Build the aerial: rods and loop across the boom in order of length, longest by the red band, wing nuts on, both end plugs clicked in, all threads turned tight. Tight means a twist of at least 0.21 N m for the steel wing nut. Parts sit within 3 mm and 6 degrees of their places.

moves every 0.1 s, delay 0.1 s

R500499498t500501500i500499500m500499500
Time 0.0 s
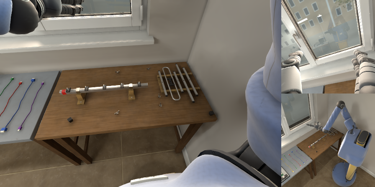C549 R425530386479509597590542515152t500408677i515590678m485590678e498428294 E481550

R500502499t500509500i500491500m500491500e498503507
R500508499t500512500i500488500m500488500e495507514
R499509499t500511499i500489499m500489499e495508515
Rt500508499i500490499m500490499
Rt500506500i500489500m500489500
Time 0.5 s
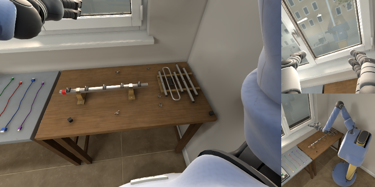C549 R425533386479510597590541515133t500421677i515577678m485577678e497430297 E481550

Rt500506500i500488500m500488500
Rt500506500i500488500m500488500
Rt500507500i500488500m500488500
Rt500508500i500488500m500488500
R499498498t500509500i500488500m500488500
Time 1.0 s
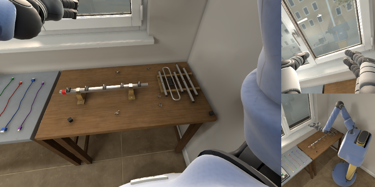C549 R425532386479510597590542515105t500431677i515558678m485558678e497430298 E481550

Rt500509500i500488500m500488500
Rt500509500i500488500m500488500
Rt500510500i500488500m500488500
Rt500510500i500488500m500488500
Rt500511500i500488500m500488500
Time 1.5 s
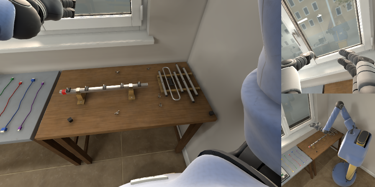C549 R425532386479510597590542515072t500446677i515540678m485540678e497430298 E481550

Rt500512500i500488500m500488500
Rt500512500i500495500m500495500
Rt500512500i500495500m500495500
Rt500512500 B499502504
Rt500502499 B496506511
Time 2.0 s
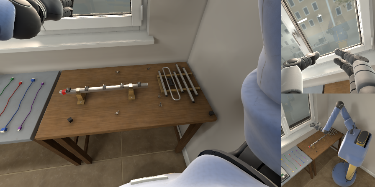C549 R425532386479510597590542515044t500462677i515529678m485529678e497430297 E481550

Rt500509497i500491498m500491498 B493510520
Rt500502500i500499500m500499500 B490514530
Rt500510498i500494498m500494498 B487519539
Rt500498502i500504501m500504501 B483524548
Rt500500501 B480527555
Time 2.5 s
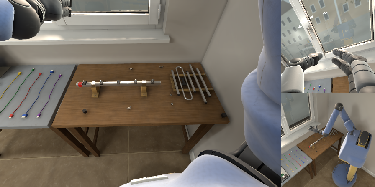C549 R425532386479510597590542515028t500472675i515523677m485523677e496430297 E481550

B478530562
B476533568
B474535573
B472537577
B471538580
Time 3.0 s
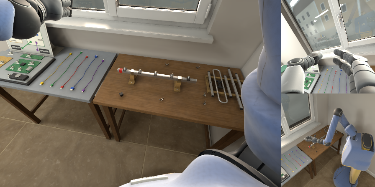C549 R425532386480510597590542515032t500472676i515526678m485526678e500430299 E481550

B470539582
B470540583
B470539582
B471538580
B472537577
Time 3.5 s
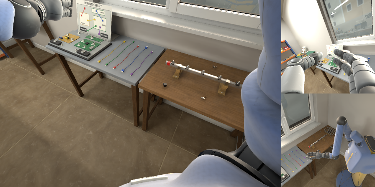C549 R425532386480510597590541515032t500472676i515526678m485526678e501430299 E481550

R501499499 B474535573
B476533568
B478530562
B480527555
B483523548
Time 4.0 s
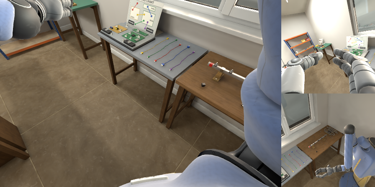C549 R425532386480509597590541515032t500472676i515526678m485526678e497430297 E481550

B486519539
B490515530
B493510521
B496505511
hold
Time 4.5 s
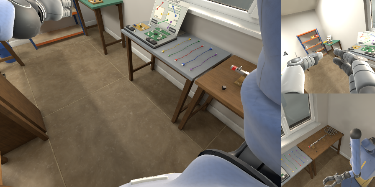C549 R425532386480510597590541515032t500472676i515526678m485526678e497430298 E481550

hold
hold
hold
hold
E498500
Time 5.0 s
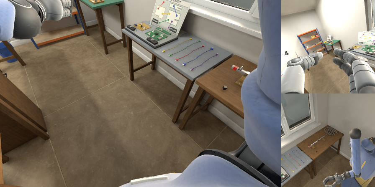C549 R425532386479510597590542515032t500472676i515526678m485526678e496430297 E481550

E482496
E453489
E418481
E390475
E377472
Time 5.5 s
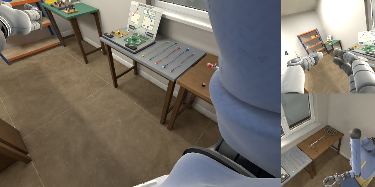C546 R393533365459510591584542534032t500472676i515526678m485526678e482431294 E469547

E381473
E403478
E438486
hold
hold
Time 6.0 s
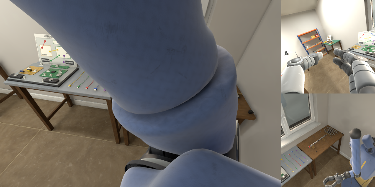C540 R340536291419510558556542572032t500472676i515526678m485526678e452434274 E438540

hold
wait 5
R501499499
R501500500499500500500
R502500500498501500500
R502500501498501499500
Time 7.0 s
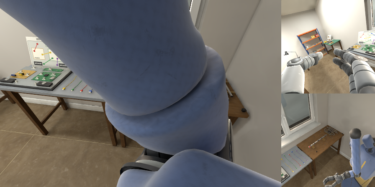C539 R339536287418510556554542573032t500472676i515526678m485526678e451434274 E437540

R503501501497501499500e498500513
R503501502496501499500e498501516
R503502502496501499500
R504502503496501499500e499501517
R504502503495502499500e498501520
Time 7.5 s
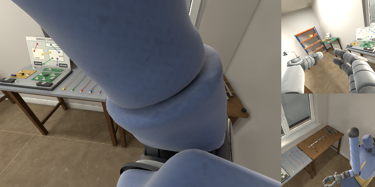C539 R340538289419515557556546569032t500472676i515526678m485526678e452433279 E437540

R504502503494502499500e499501521
R505502503494502499500e500501523
R506503504494502498500e500501525
R506504504493502498500e500502527
R506504504492502498500e501502528
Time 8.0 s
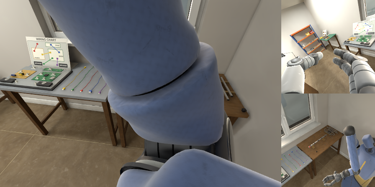C539 R342539291421523557560551562032t500472676i515526678m485526678e452433290 E437540

R506504505492502498500e502503530
R507503505491503498500e502504532
R507504505491503498500e502505533
R507504506491503498500e502506535
R508504506490503498500e503506536
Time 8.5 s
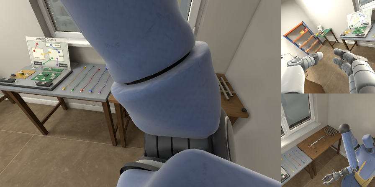C539 R346543295425536556565558549032t500472676i515526678m485526678e454434305 E437540

R509504506490503498500e504507538
R509504506490503497500e505508539
R510504507489503497500e506510540
R510503507489503497500e507511541
R511503507489503497500e507513541
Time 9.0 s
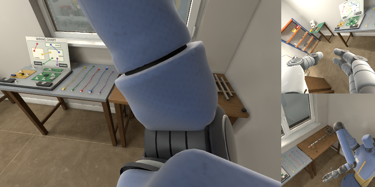C539 R350546298430548553569563535032t500472676i515526678m485526678e457438324 E437540

R511502507489503497500e508514541
R511503508488503498500e509516542
R512503508488504498500e511517542
R513502509488504497500e512519542
R513501509488503497500e513520542
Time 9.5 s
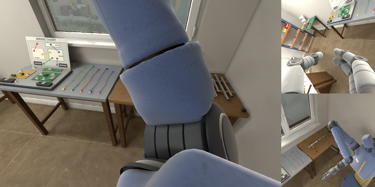C539 R357549303436563544574565514032t500472676i515526678m485526678e462445344 E437540

R513501509488503497500e514520542
R513501509488504497500e514522541
R514501510488504497500e516524540
R515501510488503497500e518525540
R515500511488503497500e519526539
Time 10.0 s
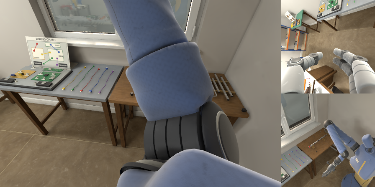C539 R363550308442574534578563496032t500472676i515526678m485526678e469455365 E437540

R515499511488503498500e520527538
R516500511488503498500e521528536
R516499512488504498500e522529535
R517499512489504497500e523529533
R517498512489503497500e524529531
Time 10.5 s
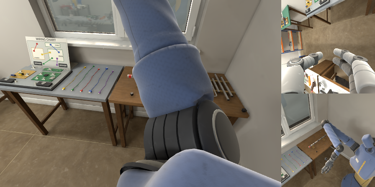C539 R372551315447583518579556476032t500472676i515526678m485526678e480468384 E437540

R517499512489503498500e525530530
R517499513489503498500e526531529
R518499512489503498500e527531527
R518498513490503498500e527530525
R518497513490503499500e528530523
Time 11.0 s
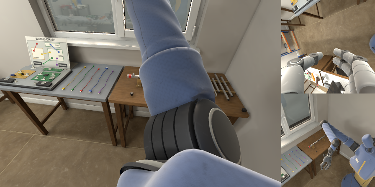C539 R382551322451587504579546461032t500472676i515526678m485526678e493482398 E437540

R518498512490503499500e529530521
R518498512490503498500e529529519
R518498513491503498500e528528517
R518498513491503499500e528528515
R518498512492503499500e529528515
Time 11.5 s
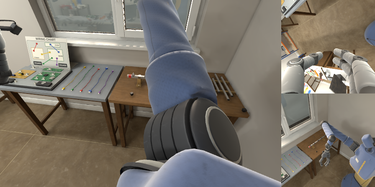C539 R391550330453588491578536449032t500472676i515526678m485526678e507496408 E437540

R518499511492503499500e528527513
R518498511492503499500e528526511
R518498511493502499500e528526510
R517498510493502499500
R517498509494503499500
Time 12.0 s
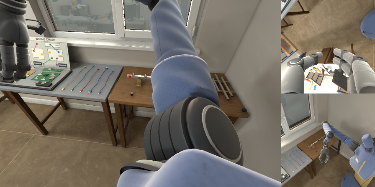C539 R401550337453586481575527440032t500472676i515526678m485526678e521509414 E437540

R516498509494503499500
R516499508494502500500
R515499508495502500500e523521504
R515499508495502499500e521521504
R513499507496502499500
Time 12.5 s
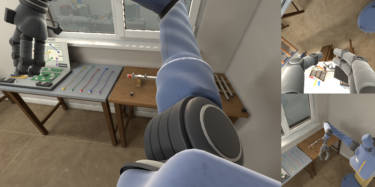C539 R408549341453584474573521434032t500472676i515526678m485526678e534518416 E437540

R513499506496501500500
R512498504496501500500
R511498505497502500500
R510498504497502499500
R509498503497501499500
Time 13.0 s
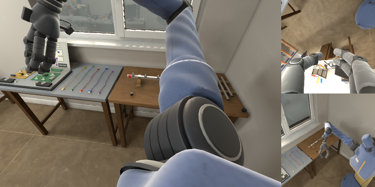C539 R415549346452582469570515430032t500472676i515526678m485526678e543525417 E437540

R507499503
R507499502499501500500
R506498501498501500500
R505498500
hold
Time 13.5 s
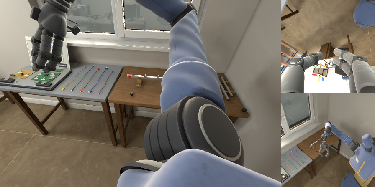C539 R419549347452581467569512429032t500472676i515526678m485526678e548528417 E437540

R501499499
hold
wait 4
R501498497
hold
hold
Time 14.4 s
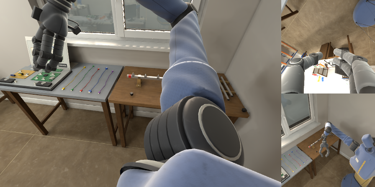C539 R419549348452581467569512429032t500472676i515526678m485526678e549528416 E437540

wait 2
Re503506501
R500499499499501500500
R500500500
R501501501499501500500
R501501501499502500500
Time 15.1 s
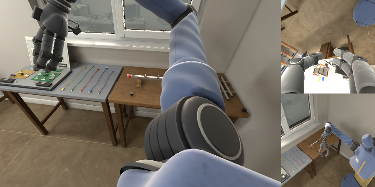C539 R419549348452581466569511428032t500472676i515526678m485526678e549529417 E437540

R501502501499502499500
R501502502498502499500
R501503503498503499500e507511501
R502504503498503499500
R501505504497503499500
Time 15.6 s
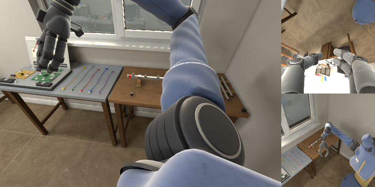C539 R419551350451580466565507425032t500472676i515526678m485526678e550532417 E437540

R501505505497504499500
R502505505497505499500
R503505505497505499500e510512499
R503506507497505499500e511513499
R502507508496505499500e511513498
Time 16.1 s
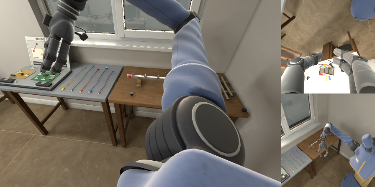C539 R420555354450579465559501419032t500472676i515526678m485526678e553536417 E437540

R503507508496506499500
R503508509496506498500
R504508509496506498500
R504510510495507498500
R505510511495508498500e516513496
